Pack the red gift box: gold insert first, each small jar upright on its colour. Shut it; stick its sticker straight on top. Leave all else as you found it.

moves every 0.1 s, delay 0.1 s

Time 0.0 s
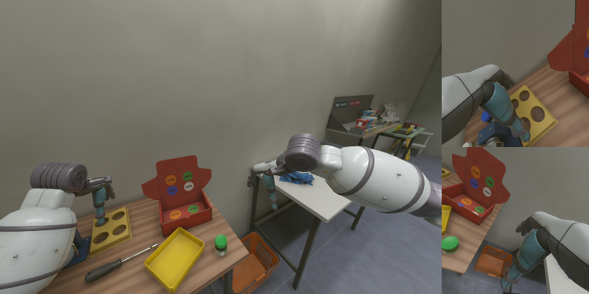C522 R543599368501600499460501592119t521486652i530630654m506630655e656573298 L386613364500600500540500408119t521514652i530370654m506370654e396630251 E477522

hold
R500496500e501494500 L500496500
R500488500e502483499 L500487500e502489501
R500478500501500500500e502473498 L500476501501500500500e503479500
R500471500e502470497 L500469500e504472500
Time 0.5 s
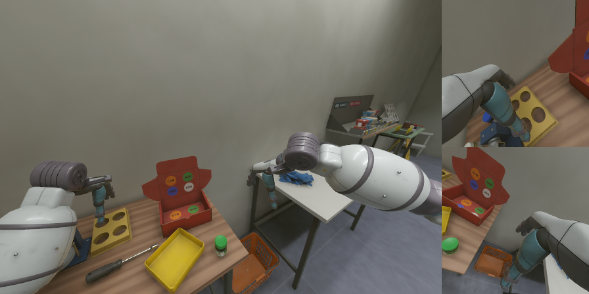C522 R543598368500600499460501592119t521486652i530630654m506630655e656573299 L385611365500600501540501408119t521513652i530370654m506370654e396631252 E477522

R500467499501500501500e500471498 L500466500501500501500e504469500
R500470500e500474498 L500469500e504469499
R500475500e499476497 L500474500e504471497
R500479500e499478497 L500479500e505473495
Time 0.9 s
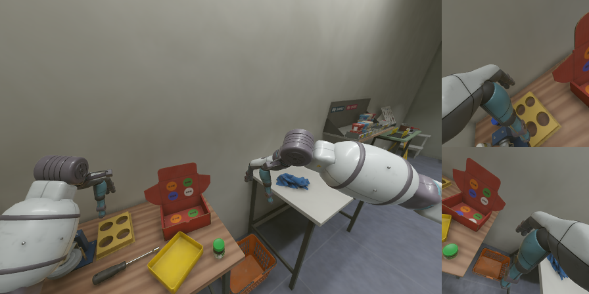C522 R540597374499600501460499592119t521486652i530630654m506630655e653572304 L383610371499600502540502408119t521514652i530370654m506370654e396628258 E477522

R500480500e499479497 L500480500e506473494
R500483500e498481496 L500484499e507474492
R500489500e498482495 L501492499499500499500e509476489
R500499500499500499500e498488496 L501504500e509485490
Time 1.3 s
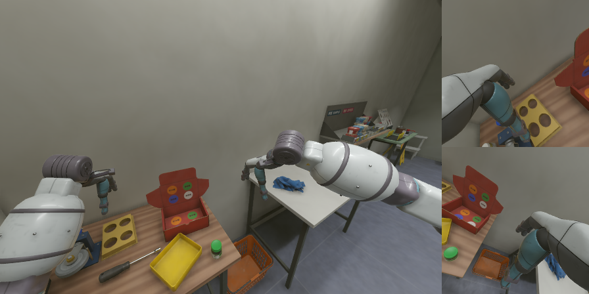C522 R537601381499600500460499592119t521486652i530630654m506630655e649575310 L379614378500600502540502408119t521513652i530370654m506370654e395629262 E477522

R500506500 L500509500e506496494
L500509500499500500500
R499499501500500500500
hold
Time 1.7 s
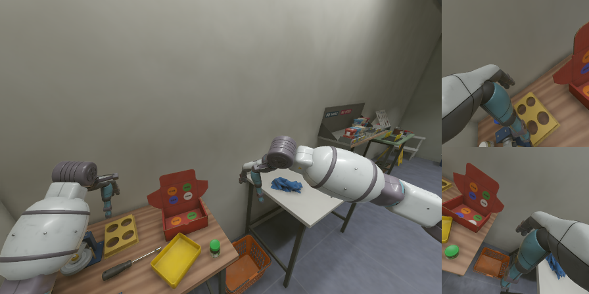C522 R536605383501600499460501592119t521486652i530630654m506630655e648576311 L379619380500600500540500408119t521514652i530370654m506370654e396630262 E477522

L500497499
B500498500
B501494500
B502488500
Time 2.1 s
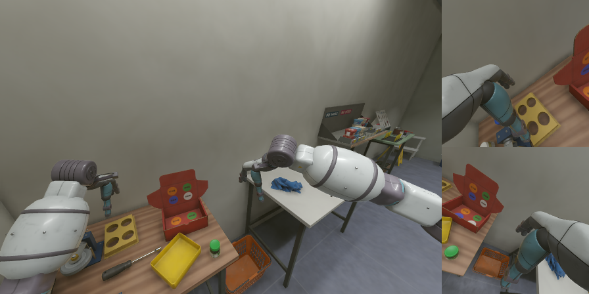C522 R536605383501600499460501592119t521486652i530630654m506630655e648577311 L379619380500600501540500408119t521514652i530370654m506370654e396630263 E477522

B504482500
B505477500
B506472500
B506468500
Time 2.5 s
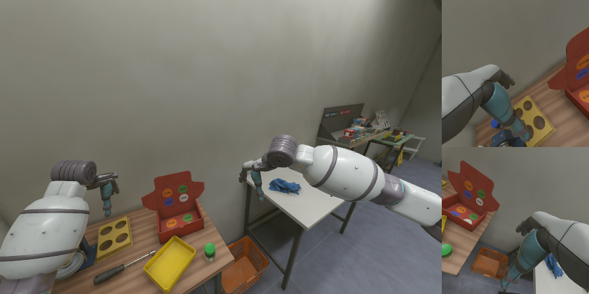C522 R536605383501600499460501592119t521486652i530630654m506630655e647577311 L379619380500600501540501408119t521514652i530370654m506370654e395630262 E477522

B506465500
R501500500 B507463500
B507462500
B507462500
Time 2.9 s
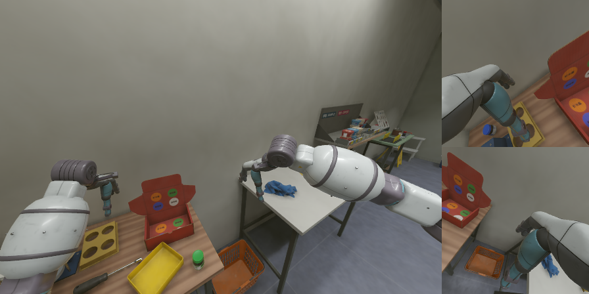C522 R536605383501600499460501592119t521486652i530630654m506630655e646577310 L379618380500600501540501408119t521514652i530370654m506370654e394630262 E477522

B507463500
B507464500
B507467500
B506471500
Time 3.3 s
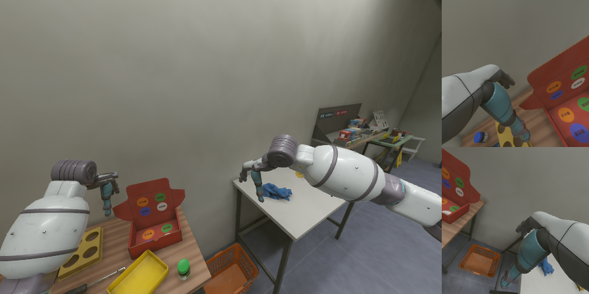C522 R536605383501600499460501592119t521486652i530630654m506630655e646576310 L379618380500600501540501408119t521514652i530370654m506370654e394630262 E477522

B505475500
B504479500
B503485501
B502491500
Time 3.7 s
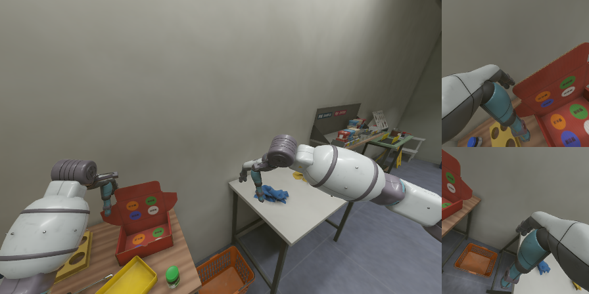C522 R536605383500600499460501592119t521486652i530630654m506630655e647576310 L379618380500600500540500408119t521513652i530370654m506370654e395630262 E477522

hold
hold
hold
hold
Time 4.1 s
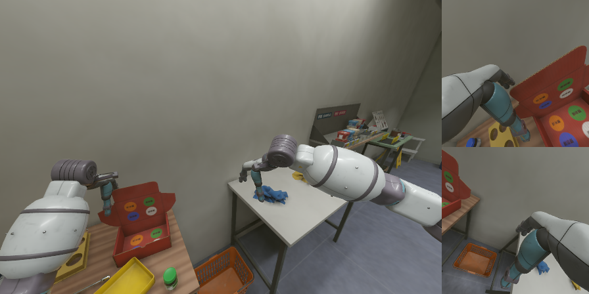C522 R536605383501600499460501592119t521486652i530630654m506630655e648576311 L379618380500600501540501408119t521514652i530370654m506370654e396630263 E477522

hold
hold
hold
hold
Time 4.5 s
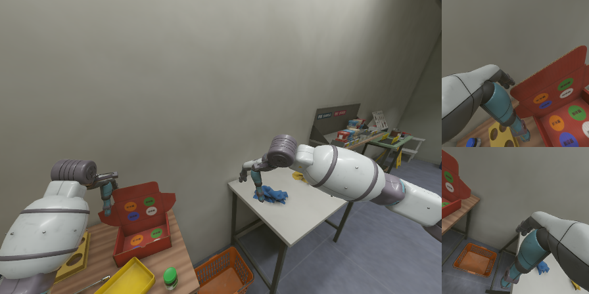C522 R536605383501600499460501592119t521486652i530630654m506630655e648576311 L379618380500600501540501408119t521514652i530370654m506370654e396630262 E477522

hold
E503501
E520510
E550526
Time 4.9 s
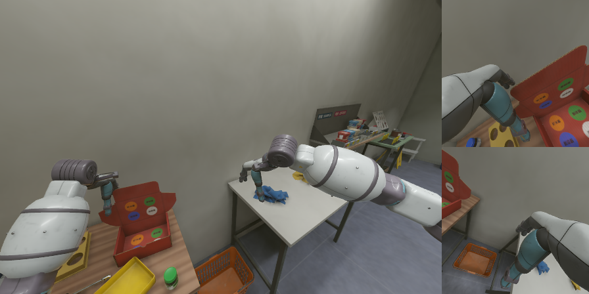C523 R539605383501600499462501592119t521486652i530630654m506630655e649576309 L381618382500600501539501408119t521514652i530370654m506370654e396630264 E477523

E585545
E614559
E628566
E625564
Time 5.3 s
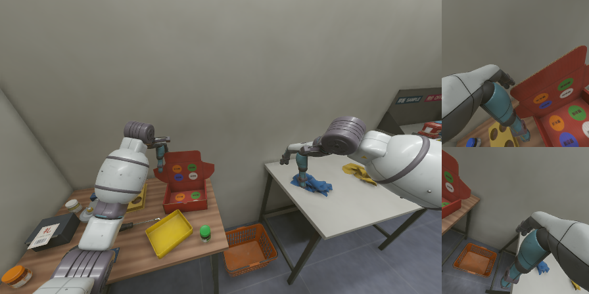C533 R587601364500600499493501600119t521486652i530630654m506630655e668572258 L438614414500600501507501400119t521514652i530370654m506370654e414626298 E496533

E604554
E569536
hold
hold
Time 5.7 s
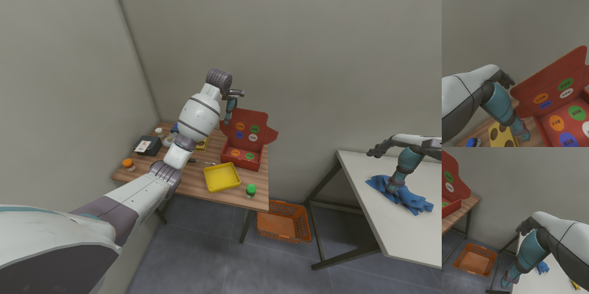C545 R636596318500600499536501593119t521486652i530630654m506630655e666567188 L522609426500600500465501406119t521514652i530370654m506370654e452621330 E521545

hold
hold
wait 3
R499500500
R497501501500500502500
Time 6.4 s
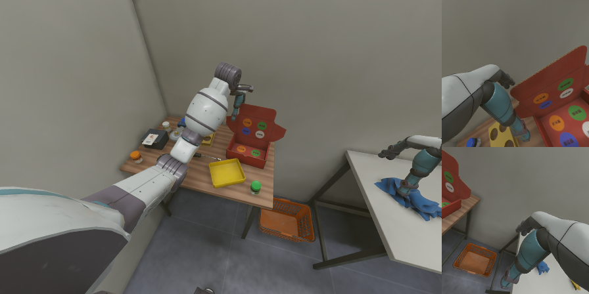C546 R638596316500600499537501593119t521486652i530630654m506630655e665567185 L525609425500600500463501407119t521514652i530370654m506370654e453621331 E522546

R494502502501501504500
R490503504502502507500
R485504505502502509500
R481505506502503512500
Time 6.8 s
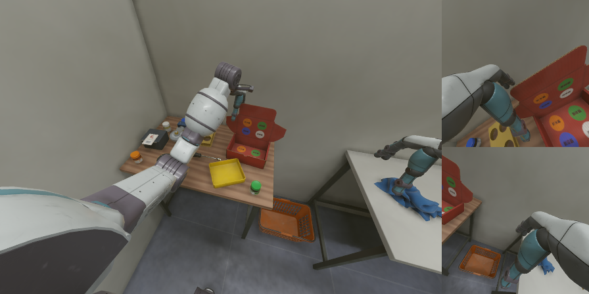C546 R633597317491600501539502592119t521486652i530630654m506630655e665569186 L525609426500600500463501407119t521514652i530370654m506370654e453621331 E522546

R477505507503504515500e499503500
R474505507503505517500e499503500
R471503508503505520500e499504499
R468503508503506523500e498508500
